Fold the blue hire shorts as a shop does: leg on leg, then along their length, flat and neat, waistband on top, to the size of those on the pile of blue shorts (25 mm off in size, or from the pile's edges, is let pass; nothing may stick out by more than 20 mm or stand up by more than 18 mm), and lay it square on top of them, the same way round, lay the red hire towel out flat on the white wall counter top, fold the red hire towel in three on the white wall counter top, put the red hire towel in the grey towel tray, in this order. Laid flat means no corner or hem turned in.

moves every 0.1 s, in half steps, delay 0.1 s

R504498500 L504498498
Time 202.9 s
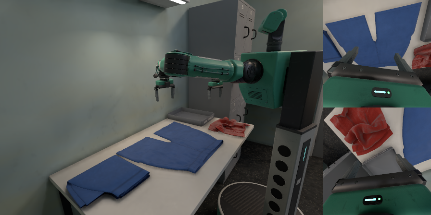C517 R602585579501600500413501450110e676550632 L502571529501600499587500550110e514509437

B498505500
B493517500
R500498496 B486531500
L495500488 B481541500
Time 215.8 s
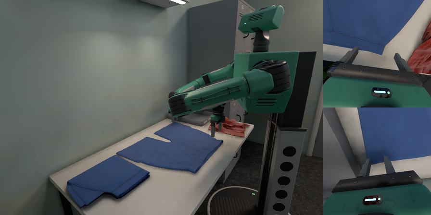C517 R523636595500600500437500422040e601553637 L584626507500600500563500578110e519556443

R508500501 L506512501500500500478
R512502503 L508518501
R512502503500500500497 L508522503502500502486
R512504503 L510524503
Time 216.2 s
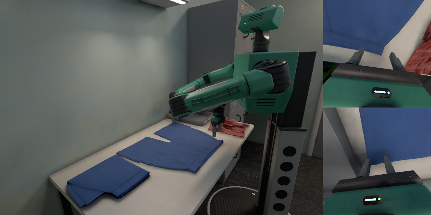C517 R524636595500600500437500422040e602553638 L585628507500600499563500578080e519558444

R512504503 L510526503500500500485
R512506503 L508526503
R512506503 L508524501500500500485
R510506501 L506522501
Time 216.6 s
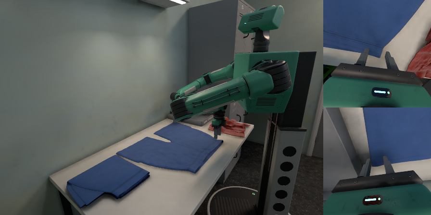C517 R526638596500600500437500422037e605553638 L587635509500600500563500578041e521563446

R506504499 L504520502
R504506500 L504518500
R502506500 L502516498
R502508498 L502514498
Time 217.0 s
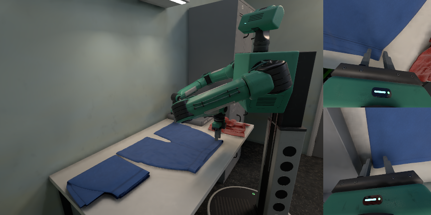C517 R527639597500600500437500422037e605554639 L588639509500600500563500578036e522565446

R500508498 L502512500
R502508498 L502512500e502502502
R502506498 L502512498
R502506498 L502510498
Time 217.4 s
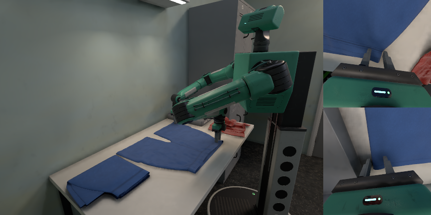C517 R527642597500600500437500422037e605555638 L588642509500600500563500578036e523566446

R502504498 L502506498
R502502498
hold
hold
R500502496500500500495 L500502496502500500494
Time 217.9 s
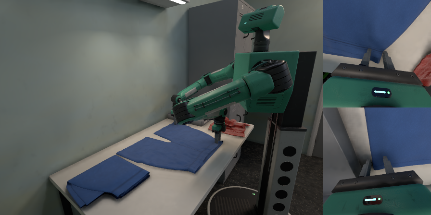C517 R527643597500600500437500422037e605555638 L588643509500600500563500578036e523567446

R499502494500500500490 L497502494502500500490
R499502494 L497502494
R499502494502500500494 L497504494500500500495
R497502494 L497502492
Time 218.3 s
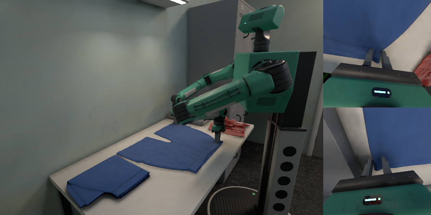C517 R527643596500600499437499422022e604555638 L587643509499600500563500578022e523567445

R497502494500500500494 L497502492500500500496
R497502494
R497502494502500500495 L497502494500500500495
R499502494 L497502492
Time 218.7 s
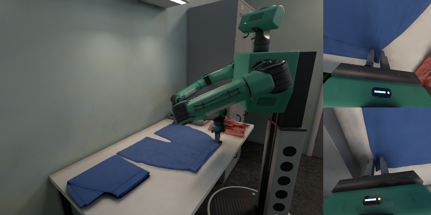C517 R526643595500600499437499422014e604555637 L587643508499600500563500578013e523566444

R497502494500500500493 L497504492500500498493
R497502492500500500493 L495504490500498498494
R495504490 L493504489500498500500
L495502490500500500495
